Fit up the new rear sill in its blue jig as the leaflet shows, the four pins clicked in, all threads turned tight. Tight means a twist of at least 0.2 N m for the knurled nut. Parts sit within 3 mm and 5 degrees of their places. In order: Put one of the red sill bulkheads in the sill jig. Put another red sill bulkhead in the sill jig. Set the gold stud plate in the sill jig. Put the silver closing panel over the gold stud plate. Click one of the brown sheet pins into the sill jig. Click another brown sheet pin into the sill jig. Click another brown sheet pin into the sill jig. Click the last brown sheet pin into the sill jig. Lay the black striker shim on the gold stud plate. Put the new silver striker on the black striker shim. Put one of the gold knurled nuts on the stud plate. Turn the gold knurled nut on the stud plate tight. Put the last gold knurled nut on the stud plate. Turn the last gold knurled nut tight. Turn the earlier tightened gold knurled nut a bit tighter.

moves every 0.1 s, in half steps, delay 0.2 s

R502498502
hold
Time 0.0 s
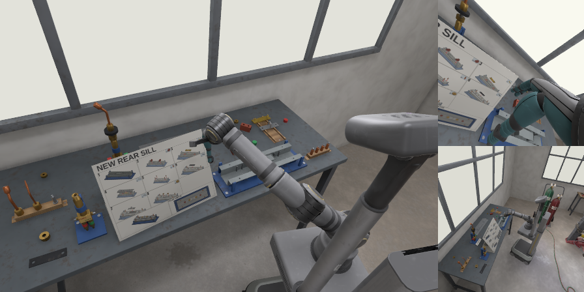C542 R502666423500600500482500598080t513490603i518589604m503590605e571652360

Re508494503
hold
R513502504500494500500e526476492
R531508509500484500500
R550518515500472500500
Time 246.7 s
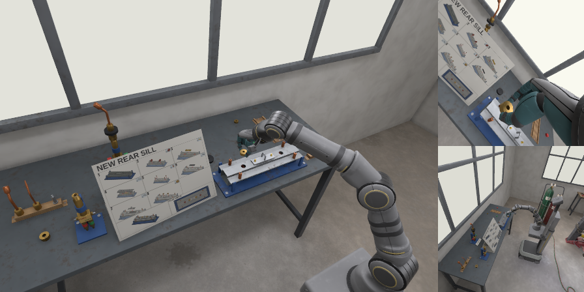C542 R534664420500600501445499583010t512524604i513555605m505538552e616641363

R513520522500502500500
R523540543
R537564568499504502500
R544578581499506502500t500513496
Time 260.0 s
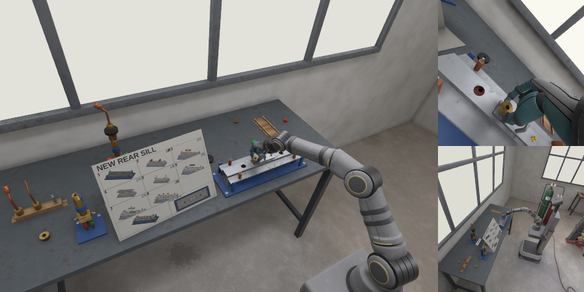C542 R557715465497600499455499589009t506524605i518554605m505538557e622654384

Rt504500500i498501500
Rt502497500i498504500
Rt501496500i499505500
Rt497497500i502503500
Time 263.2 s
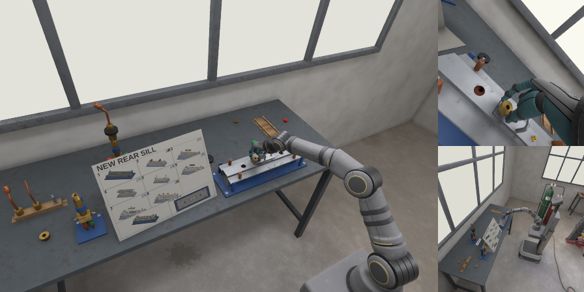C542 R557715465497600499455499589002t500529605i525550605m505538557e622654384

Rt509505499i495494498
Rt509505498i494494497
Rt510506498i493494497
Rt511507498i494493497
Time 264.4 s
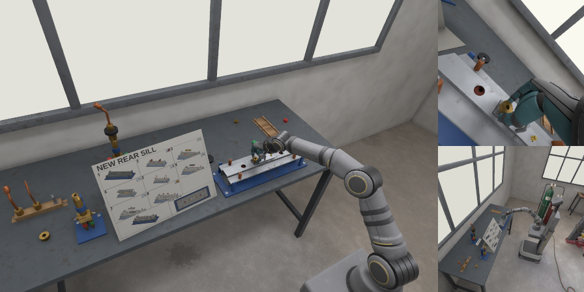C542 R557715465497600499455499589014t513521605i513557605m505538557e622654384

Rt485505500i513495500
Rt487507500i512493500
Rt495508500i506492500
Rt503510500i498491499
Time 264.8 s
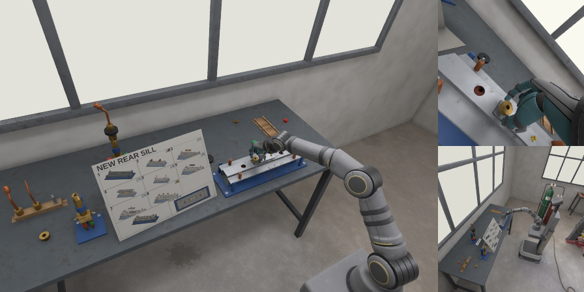C542 R557715465497600499455499589013t501521605i523556605m505538557e622654384

Rt508511499i494490497
Rt509507500i494492498
Ri495493498
Rt509505499i496494498
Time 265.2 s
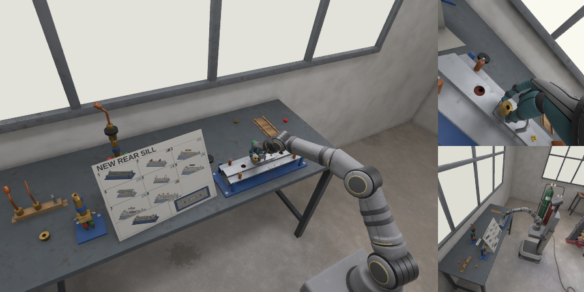C542 R557715465497600499455499589003t500529605i525550605m505538557e622654384

Rt509505499i495494497
R502500501t510506498i494494497
Rt511507498i494494497
Rt511508497i494493497
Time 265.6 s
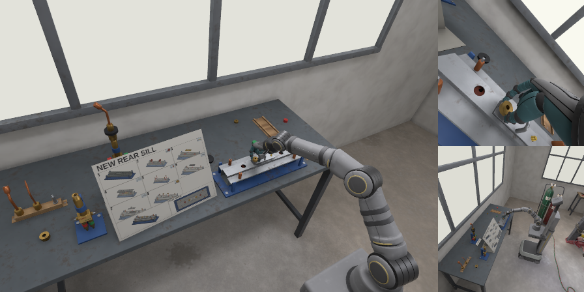C542 R557715465497600499455499589006t502526605i522552605m505538557e622654384

Rt510509497i495492497
Rt509510497
Rt505500500i498501500
Rt503498500i499504500
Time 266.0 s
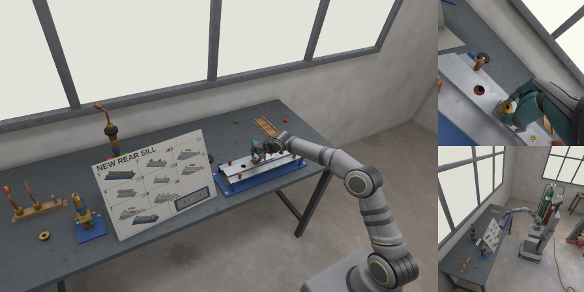C542 R557716465497600499455499589011t509523605i514555605m505538557e622654384

Rt502497500i499505500
Rt499498500i501503500
Rt492500500i507501500
Rt487504500i513496500
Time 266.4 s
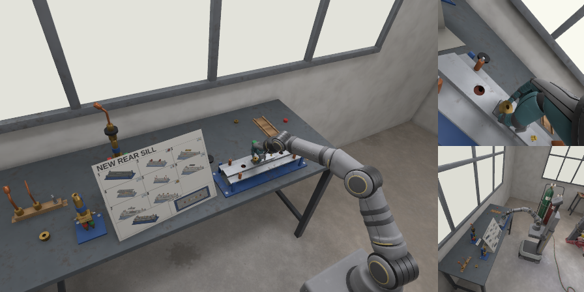C542 R557715465497600499455499589016t512520605i512559605m505538557e622654384

Rt486507500i514493500
Rt492508500i508492500
Rt500509500i501492499
Rt506511499i495490498
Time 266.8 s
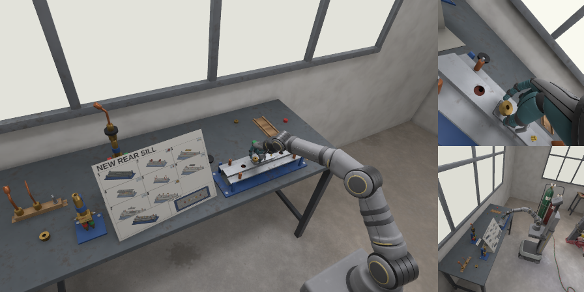C542 R557715465497600499455499589010t499523605i526555605m505538557e622654384

Rt508510499i494490497
Rt509506500i495492498
Rt509505500i495493498
Rt509505499i494493497
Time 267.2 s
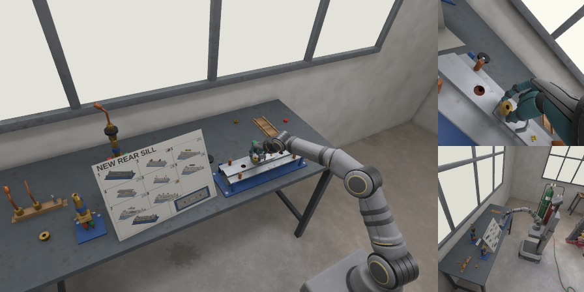C542 R557716465497600499455499589002t500529605i525551605m505538557e622654384

Rt510505499i493493497
Rt510506498i493493497
Rt511507498i494493497
Rt511508497i495492497
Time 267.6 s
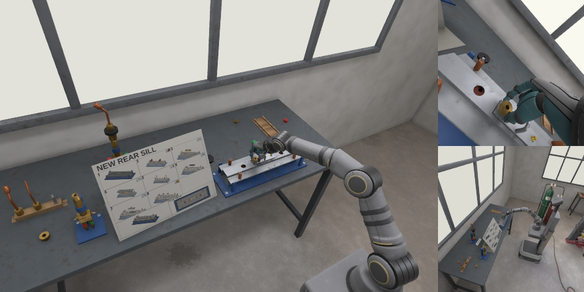C542 R557715465497600499455499589006t503526605i520553606m505538557e622654384

Rt510509497
hold
Rt504498500i498502500
Rt503496500i498505500
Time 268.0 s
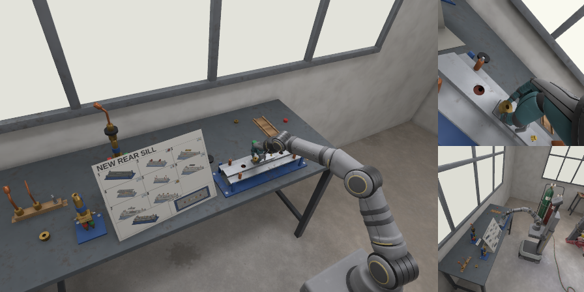C542 R558716465497600499455499589010t510523605i514555605m505538557e622654384

Rt501496500i499505500
Rt496498500i505502500
Rt489502500i511498500
Rt486506500i514494500
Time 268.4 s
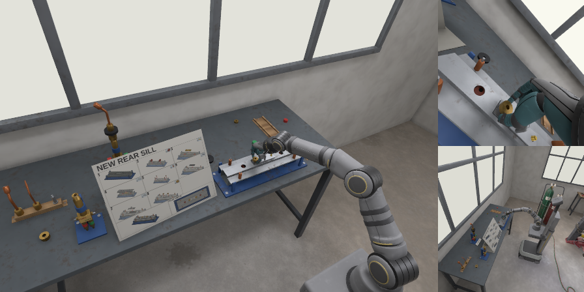C542 R557715465497600499455499589016t512519605i512559605m505538557e622654384

Rt489508500i511493500
Rt497509500i504492499
Rt504510499i497490498
Rt508511499i494489497
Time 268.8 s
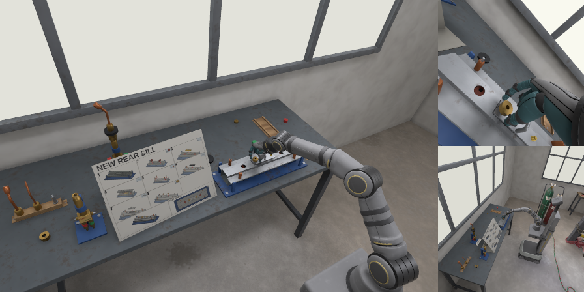C542 R557715465497600499455499589009t498524605i527554605m505538557e622654384

Rt509506500i494492498
hold
Rt509505499i494493497
Rt509506499i494493497
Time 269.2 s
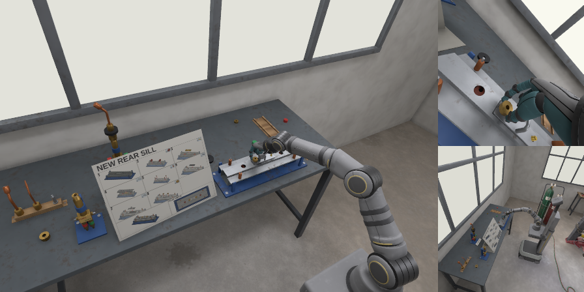C542 R557715465497600499455499589003t500529605i525551605m505538557e622654384

Rt510506498i494493497
Rt510507498i494493497
Rt510508497i494492497
Rt509509497
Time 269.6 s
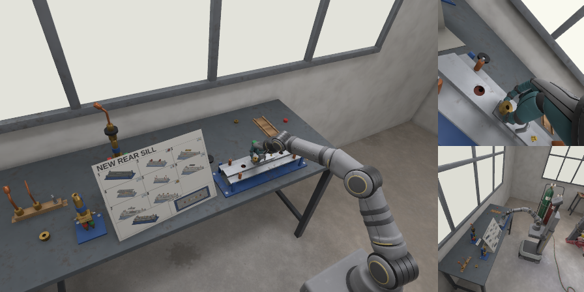C542 R557715465497600499455499589008t505525605i520554606m505538557e622654384

Rt508510497
Rt504500500i498501500
Rt502497500i498504500
Rt502496500i499505500
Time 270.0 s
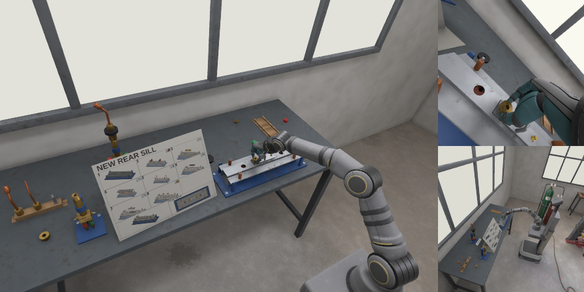C542 R557716465497600499455499589011t511523605i514555605m505538557e622654384

Rt497497500i502503500
Rt491500500i509500500
Rt486505500i513496500
Rt487508499i513493499
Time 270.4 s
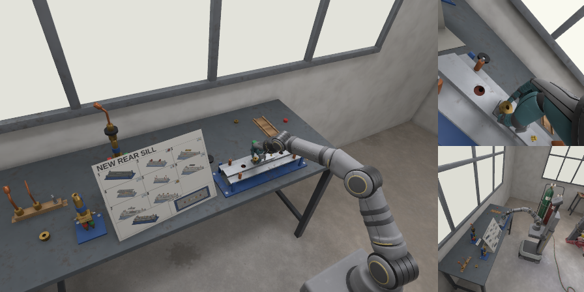C542 R557715465497600499455499589017t511519605i514559605m505538557e622654384

Rt493509499i506492499
Rt501510500i499491499
Rt507510499i495490498
Rt509507500i494492498
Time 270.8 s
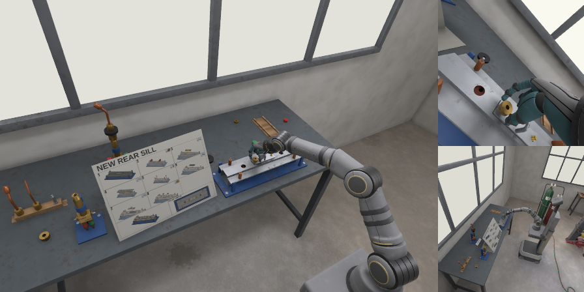C542 R557715465497600499455499589006t498526605i527552605m505538557e622654384

hold
Rt508505500i495494498
Rt509505499i495494498
Rt510505498i494494497
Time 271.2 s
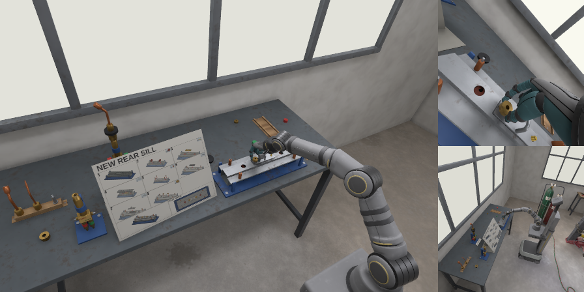C542 R557715465497600499455499589003t501528605i524551605m505538557e622654384

Rt511506498i494494497
Rt510507498i494493497
Rt510509497i495492497
Rt509510497
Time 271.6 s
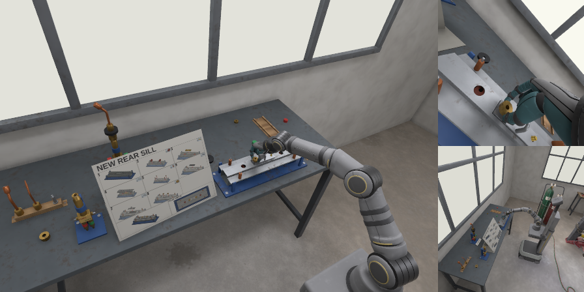C542 R557716465497600499455499589009t506524605i518554605m505538557e622654384

Rt505500499i498501500
Rt503498499i499503500
Rt502496499i499505500
R500500500t499497500i500504500
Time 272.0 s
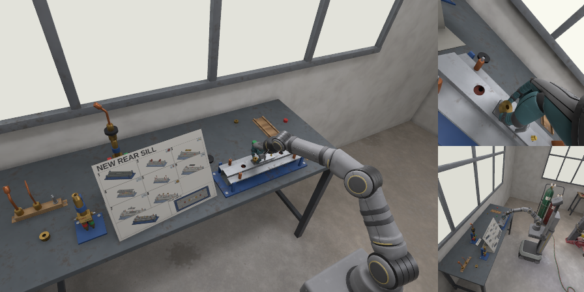C542 R557716465497600499455499589012t512522605i513555605m505538557e622654384

Rt493499500i506502500
Rt487503500i511497500
Rt486507500i514493500
Rt490508500i509492500
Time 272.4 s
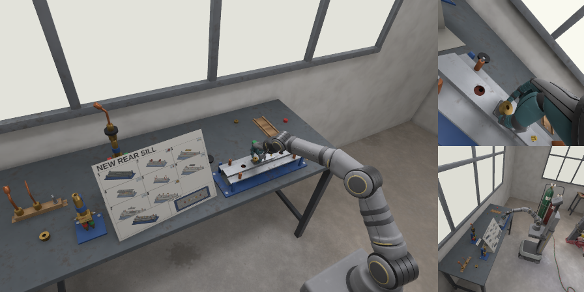C542 R557716465497600499455499589017t509519604i516559605m505538557e622654384

Rt498509500i502492499
Rt505511500i496491498
Rt508511499i494490497
Rt508506500i495493498
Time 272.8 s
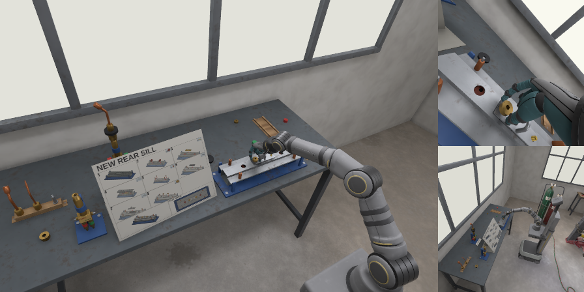C542 R557716465497600499455499589004t498527605i526551605m505538557e622654384

Rt508505499
Rt509505499i495494498
Rt510505499i495494498
Rt511506498i494494497
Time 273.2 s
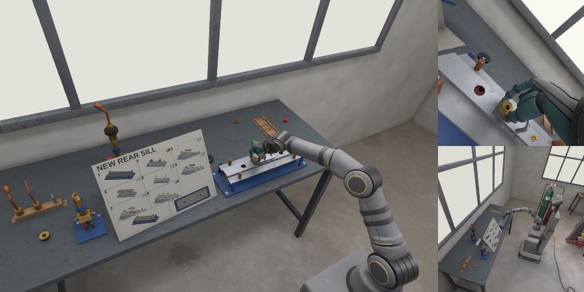C542 R557716465497600499455499589003t501528605i524551605m505538557e622654384

Rt511507498i494494497
Rt511508498i494493497
Rt510509497
hold
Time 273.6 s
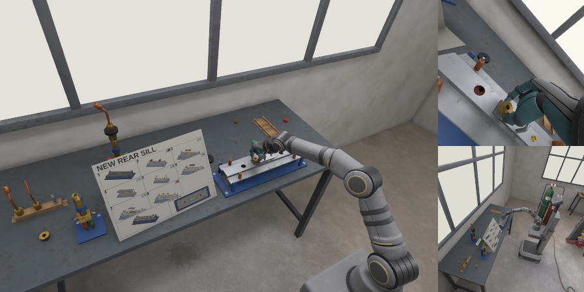C542 R557716465497600499455499589009t506524605i518554605m505538557e622654384

Rt505500499i498502500
Rt503497500i498505500
Rt502497500i498505500
Rt496498500i503503500
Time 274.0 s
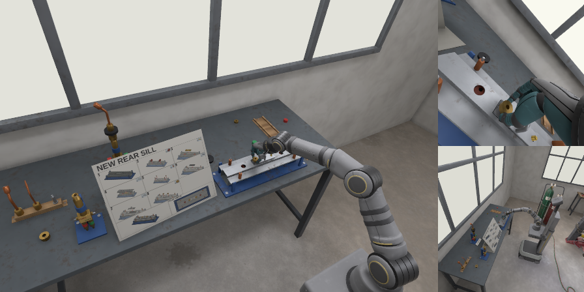C542 R557716465497600499455499589012t512521605i513555605m505538557e622654384

Rt489501500i509499500
Rt485505500i513495500
Rt487507500i512493500
Rt495509500i506492500
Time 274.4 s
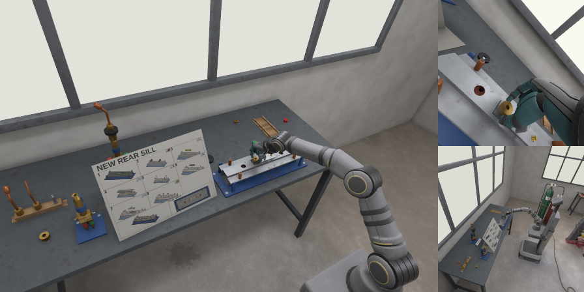C542 R557716465497600499455499589016t506520605i518558605m505538557e622654384

Rt503510499i498491498
Rt508511499i494490497
Rt509507500
hold
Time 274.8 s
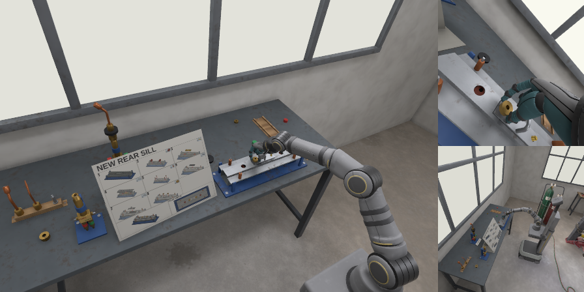C542 R557716465497600499455499589002t499529605i525550605m505538557e622654384

Rt509505499i496494498
Rt510505499i495494498
Rt511505498i494494497
Rt511506498i493494497
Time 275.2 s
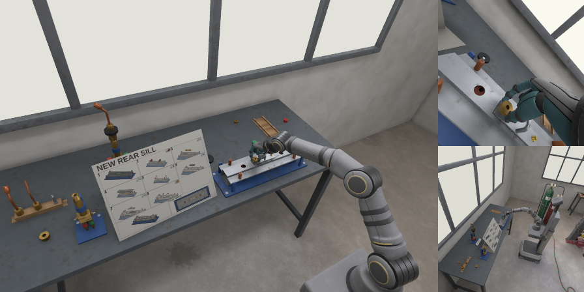C542 R557716465497600499455499589004t501528605i523551605m505538557e622654384

Rt511507498i493493497
Rt510509498
Rt509510497i497492498
Rt505501499i498501500
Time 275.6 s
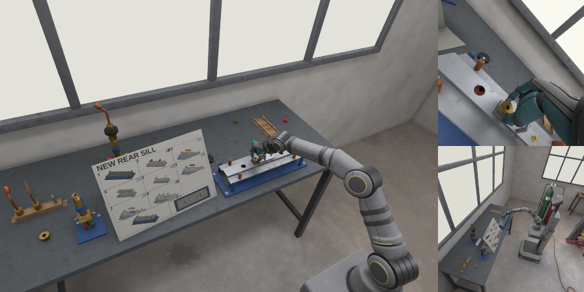C542 R557716465497600499455499589010t507523605i516554605m505538557e622654384

Rt504498499i499504500
Rt503497500i499505500
Rt499498500i501504500
Rt492500500i507501500
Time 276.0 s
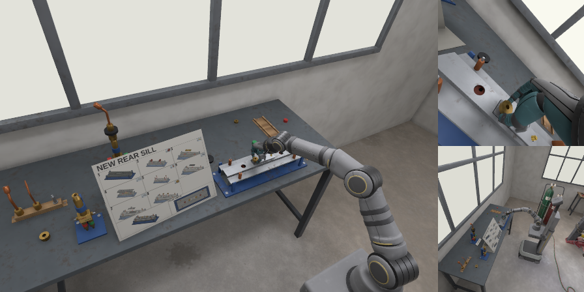C542 R557716465497600499455499589014t512520605i513557605m505538557e622654384

Rt486504500i512496500
Rt486507500i514493500
Rt491508500i508492500
Rt500509500i501491499
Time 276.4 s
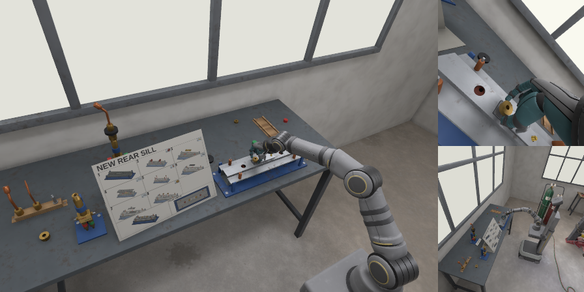C542 R557716465497600499455499589014t503521605i521558605m505538557e622654384

Rt507511499i495490498
Rt509510499i494490497
Rt509506500i495493498
Rt509505500i495493498
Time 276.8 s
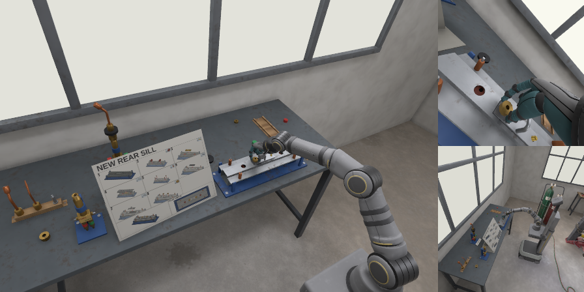C542 R557716465497600499455499589002t499529605i525550605m505538557e622654384

Rt509505499i494494497
Rt510506499i494494497
Rt511506498i494493497
Rt511507498i494493497
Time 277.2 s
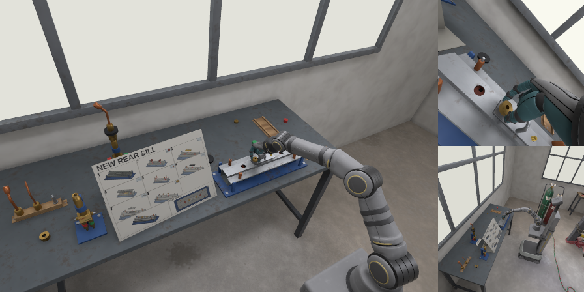C542 R557716465497600499455499589005t501527605i522552605m505538557e622654384

Rt511508497i495492497
Rt510509497i496492497
hold
Rt504499500i498502500
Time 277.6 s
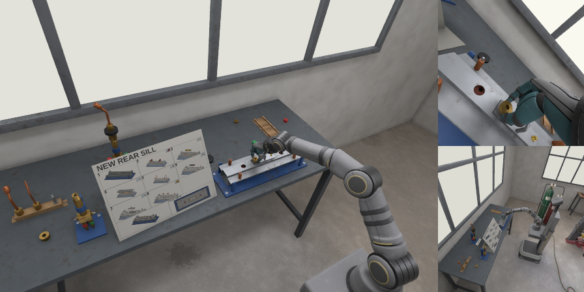C542 R557716465497600499455499589010t508523605i515555605m505538557e622654384

Rt503496500i499505500
Rt502496500
Rt496498500i505502500
Rt489502500i511498500
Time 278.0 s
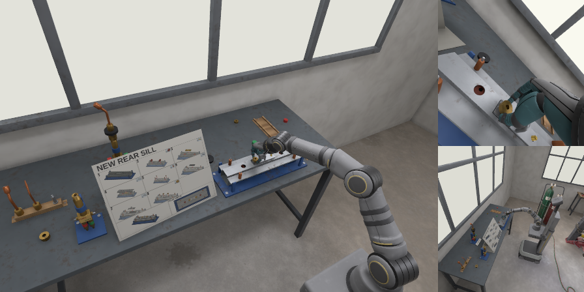C542 R557716465497600499455499589015t512520605i512558605m505538557e622654384

Rt485506500i514494500
Rt489508500i511493500
Rt496509499i503492499
Rt504511499i497491498
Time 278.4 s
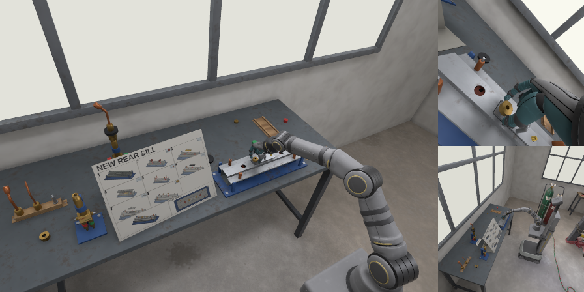C542 R557716465497600499455499589012t500522605i524556605m505538557e622654384

Rt508511499i494490497
Rt509506500i495492498
Rt509505500i495493498
Rt509504500i495493498
